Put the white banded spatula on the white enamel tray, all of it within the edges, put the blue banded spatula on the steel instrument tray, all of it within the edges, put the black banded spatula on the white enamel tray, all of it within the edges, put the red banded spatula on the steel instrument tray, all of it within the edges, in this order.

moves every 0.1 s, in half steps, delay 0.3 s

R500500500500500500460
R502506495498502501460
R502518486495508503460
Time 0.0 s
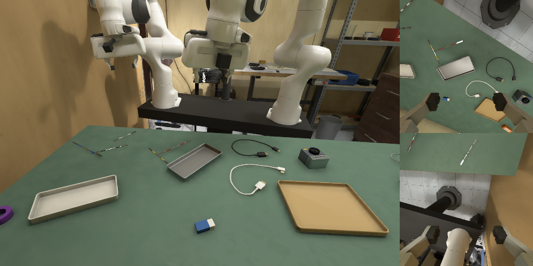C528 R425540456513598486401513502080e421461579 L512537400488599505591509542080e601453477

R505534473488514508460
R507548461483520511471
R510558453479522512500
R508562449478526513500
R508560449478526513500
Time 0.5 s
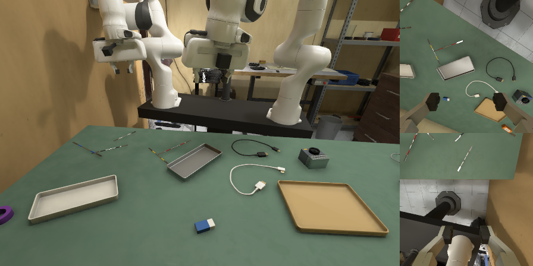C528 R426545451508598479401510509040e423458575 L512537400488599505591509542080e601453477

R507558452478524515500
R507552456479520512500
R509542469484514508500
R506532477489510505500
R505526479491510504500
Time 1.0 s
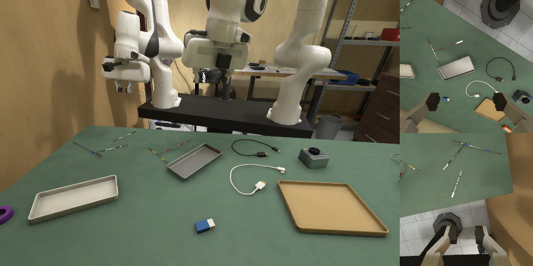C528 R428562437487591461406501533025e440448543 L512537400488599505591509542080e601453477

R506528481491508504500
R505528482491508504500
R502532477491512504500
R504536471489514505500
R505538470488514508500
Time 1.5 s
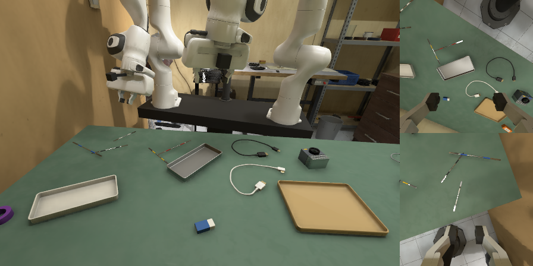C528 R430569432479587455409499541025e443448529 L512537400488599505591509542080e601453477

R506540468487516509500
R507546461485520510500e499522445
R506544463485518510500
R505530475488512508500
R505516487492508506500
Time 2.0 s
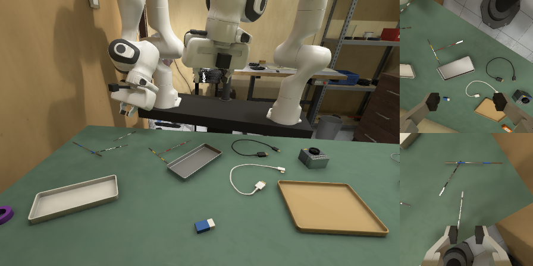C528 R431579423467579449416500554025e443452515 L512537400488599505591509542080e601453477

R502506495
hold
hold
hold
hold
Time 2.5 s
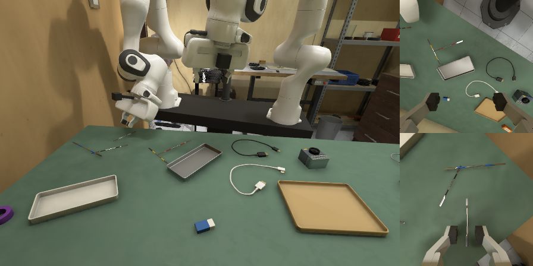C528 R432585418458573446421500562025e443456506 L512537400488599505591509542080e601453477

hold
R498500501
hold
R498500501
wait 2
R496510496
R491522491
R487534487
R486538485
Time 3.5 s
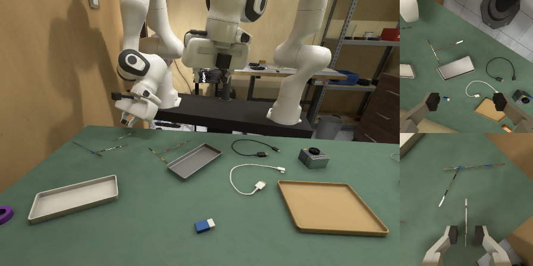C528 R432585418458573446421500561025e443456506 L512537400488599505591509542080e601453477

R490532489
R496522496
R500512500
R500508500
R500504500
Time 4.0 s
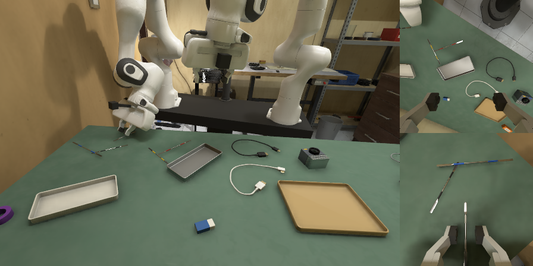C528 R429593415458573446421500561025e441461498 L512537400488599505591509542080e601453477

hold
hold
R500500500500500500474
hold
hold
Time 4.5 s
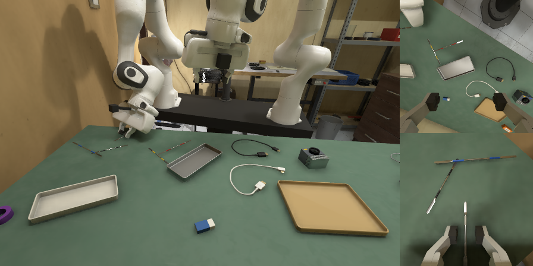C528 R429595415458573446421500561025e441462497 L512537400488599505591509542080e601453477

hold
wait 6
R502500499
hold
hold
hold
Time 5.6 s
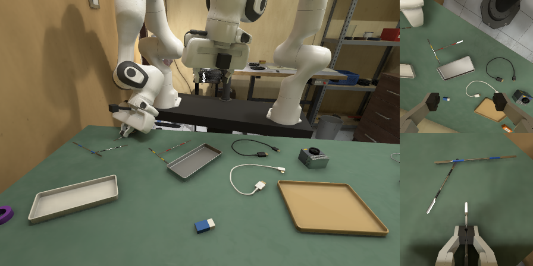C528 R429595415458573446421500561002e441462497 L512537400488599505591509542080e601453477

R500484500
R501466497
R500446487502502499500
R498442470502506499500
R498458438499510498500
R498484411498514501500
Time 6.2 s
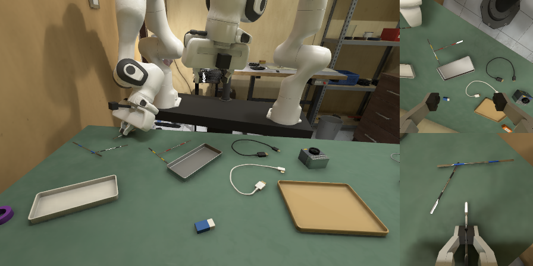C528 R429591415458573446421500561002e441460499 L512537400488599505591509542080e601453477

R497502399498516501500
R499504400498518501500
R498504401498518501500
R499504400498516501500
R498504398497516499500
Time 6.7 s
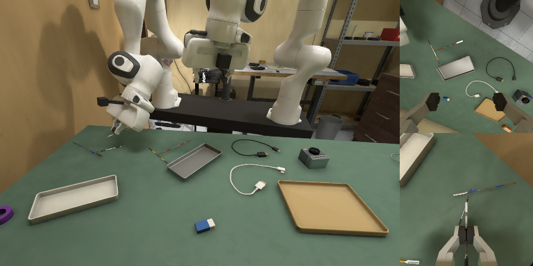C528 R429583397453574452428499570002e442463496 L512537400488599505591509542080e601453477

R498504398496516500500
R499504400496516502500
R499504400498516501500
R498506398498516501500
R498506401496516502500
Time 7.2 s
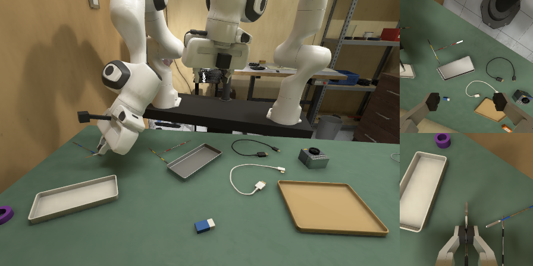C528 R428584369446574461441500581002e442477480 L512537400488599505591509542080e601453477

R498506410497514504500
R499504422497512504500
R501504444496508502500
R500502464496506502500
R500500482
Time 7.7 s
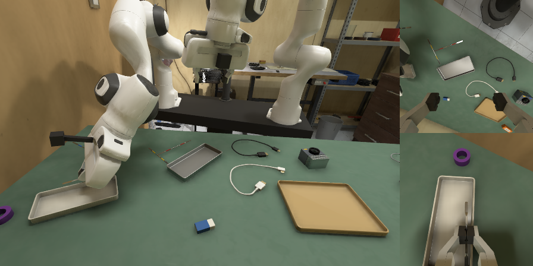C528 R427585343440575471455499589002e444501466 L512537400488599505591509542080e601453477

hold
R497502499
hold
hold
R497510499
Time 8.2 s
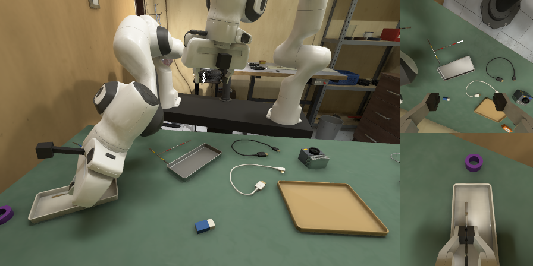C528 R428586334438574473459500591002e447516463 L512537400488599505591509542080e601453477

R496522500
R496532500
R498530501498498501500
R500526500
R500520500500500500510
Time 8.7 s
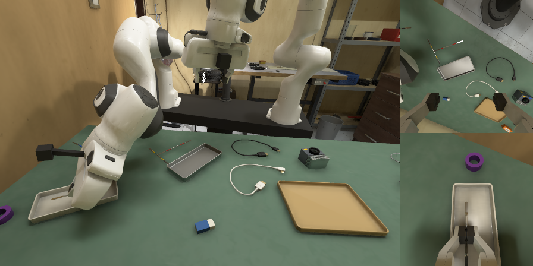C528 R427588334438574473459500591002e447518462 L512537400488599505591509542080e601453477

R500512500500500500508
hold
R500500500
hold
hold
